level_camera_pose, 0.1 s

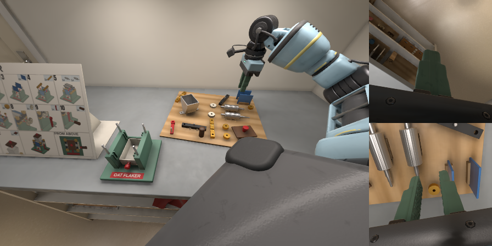R 258 267 508, -1 100 2, 9 -2 100, 24. L -433 139 -141, 0 100 0, -89 0 -45, 0. Base. Head -42 44. Camera 386, 0 69 72, 100 0 0
R564567377499600502509498600024 L392535215500600500411500455000 B500500500 E500500

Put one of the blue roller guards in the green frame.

R574569382500600500517500599024
